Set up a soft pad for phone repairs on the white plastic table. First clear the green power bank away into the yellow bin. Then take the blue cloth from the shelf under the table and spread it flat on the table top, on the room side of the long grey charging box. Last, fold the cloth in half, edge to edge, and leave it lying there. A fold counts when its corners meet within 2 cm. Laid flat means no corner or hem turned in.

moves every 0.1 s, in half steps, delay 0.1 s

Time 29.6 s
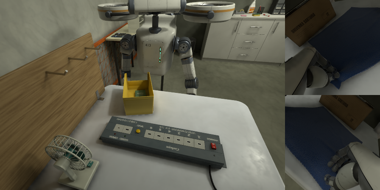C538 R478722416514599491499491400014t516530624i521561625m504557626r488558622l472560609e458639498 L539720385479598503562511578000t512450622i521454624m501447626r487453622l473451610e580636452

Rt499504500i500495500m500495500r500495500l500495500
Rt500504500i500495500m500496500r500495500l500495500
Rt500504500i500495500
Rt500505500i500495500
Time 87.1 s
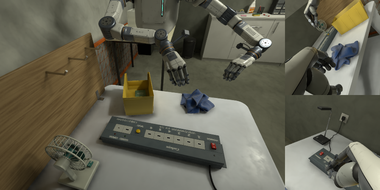C538 R538583374536591479504476403000t514546621i523549625m503549625r488551621l472553609e456537431 L614603416471594481586534539043t515482625i521425625m504424626r487425622l472422610e617536478

R531516549508486506500t501492501i499506500m499509501r500509500l500507501
R534520557509484509500t500479503i500514501m500511501r500510500l501509500e515498496
R535520560509482509500t500482503i501513502m500510501r500509500l500509500e516496495
R536518558509482509500t500481502i500517501m501513500r500509500l500510500
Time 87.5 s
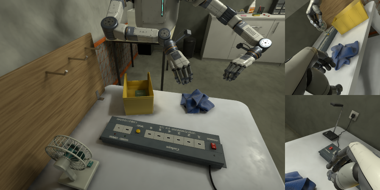C538 R545587386533594489516483403014t514532622i523562626m503560625r488561621l473562609e459538430 L614603416471594481586534539043t515482625i521425625m504424626r487425622l472422610e617536478

R536518558510482507500t500492501i499509500m501509500r500508500l500509500e521516506
R536518558510482507500t500489501i498511499m501513500r500511500l500513500e523532516
R529516548508486506500r500509500e523536521
R518508527503492504500t501495501e513522513
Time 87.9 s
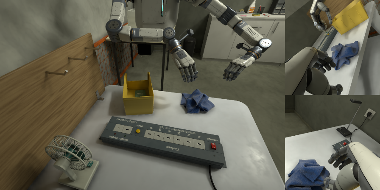C538 R552591398529596499528490405037t514520624i522573626m504572625r488572621l472574610e463541432 L614603416471594481586534539043t515482625i521425625m504424626r487425622l472422610e617536478

Ri500501500
hold
Rt500501500
R501504498497498501500t500501500
R506510496485492499500e499520515
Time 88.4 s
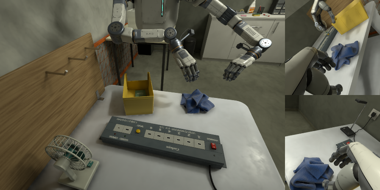C538 R553591400528596500531491405043t515518624i521576626m504576625r488576621l472578609e464544433 L615603416471594481586534539043t515482625i521425625m504424626r487425622l472422610e617536478

R509516496474486498500e499536529
R510518494469484500500e499538533
R510520494467484499500e500534531
R512520495469484500500
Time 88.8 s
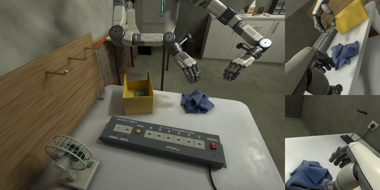C538 R555595398528595485541474413043t515518624i521576626m504576625r488576621l472578609e464551440 L614603416471594481586534539043t515482625i521425625m504424626r487425622l472422610e617536478

R511520496469484500500
R512522495469484500500
R511520496473486500500
R505510498485492499500
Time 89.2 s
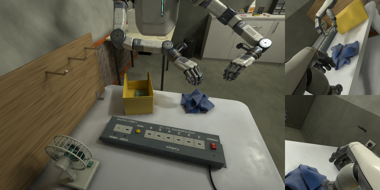C538 R558599396531589467551455427043t515518624i521576626m504576625r488576621l472578609e465555444 L614603416471594481586534539043t515482625i521425625m504424626r487425622l472422610e617536478

R502502501
hold
hold
R500502500 L500502500
R500514500e500510496 L500514500e502512501
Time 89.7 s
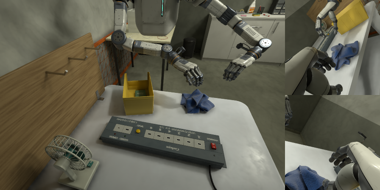C538 R559600396533588464553452430043t515518624i521576626m504576625r488576621l472578609e465556445 L614603416471594481586534539043t515482625i521425625m504424626r487425622l472422610e617536477

R500530500e500528496 L500530500e502530501
R500544500e500542500 L500544500e500542500
R500550500e501546503 L500550500e498546499
R500546500e501544503 L500548500e498546499
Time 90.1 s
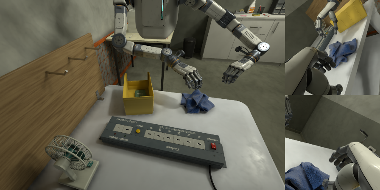C538 R558608396532588464553452430043t515518624i521576626m504576625r488576621l472578609e465564445 L614610416471594481586534539043t515482625i521425625m504424626r487425622l472422610e617544477

R500538500e500540500 L500538500e499540502
R500524500e498530495 L500522500e502528505
hold
R500500500
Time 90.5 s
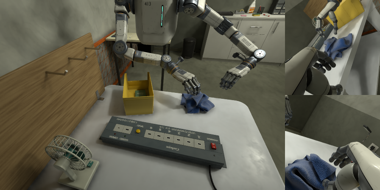C538 R559615396533588464553452430043t515518624i521576626m504576625r488576621l472578609e464570444 L614617416471594481586534539043t515482625i521425625m504424626r487425622l472422610e618551478

hold
hold
hold
R503516495497502501500e511516519
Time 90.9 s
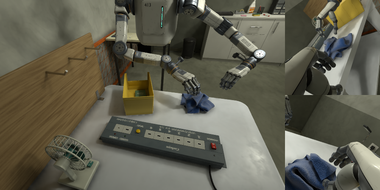C538 R559614396533588464553452430043t515518624i521576626m504576625r488576621l472578609e464570444 L614617416471594481586534539043t515482625i521425625m504424626r487425622l472422610e618550478

R505530491493506501500e523530539
R507536490493506501500e529532544
R508532488493504501500e531526536
R509528487e529516523
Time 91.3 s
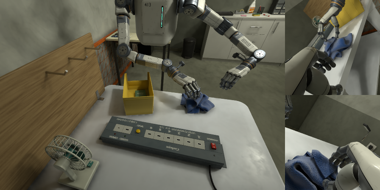C538 R560621394531586459551449431043t515518624i521576626m504576625r488576621l472578609e470576452 L614617416471594481586534539043t515482625i521425625m504424626r487425622l472422610e618550478

R513522487e527506509
R509512491
hold
Ri500499499
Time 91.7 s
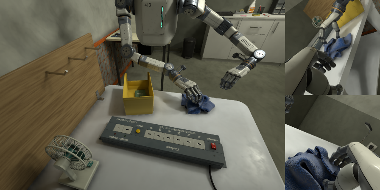C538 R562624392531586458551448431042t515518624i521575625m504576625r488576621l472578609e474577453 L614617416471594481586534539043t515482625i521425625m504424626r487425622l472422610e618550478

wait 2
Rt500501500m500499500r500499500
R501498498505500503500t501505500i500498500r500495500l500495500
R504496496508500506500t501516497i499493499m500496499
R505492494508500506500t502528493i499486498m500492498r500496500l500495500
R504494496510500507500t503534488i499481496m500489497r500496500l500496500
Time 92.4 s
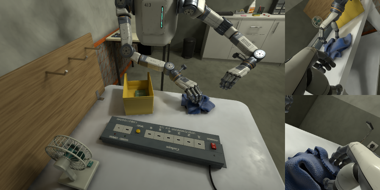C538 R562624392529588461552452429035t515524624i521573625m504574625r488572621l472574609e474575451 L614617416471594481586534539043t515482625i521425625m504424626r487425622l472422610e618550478

R504494496510500507500i500484496m500490498r500495500l500495500
R506494496510500507500t503519492i500485496m500491498r500494500l500494500
R505494494510500507500i500484495m500491498r500495500l500495500
R505494494508500506500t503519491i499483495m500490498r500495500l500495500e509490491
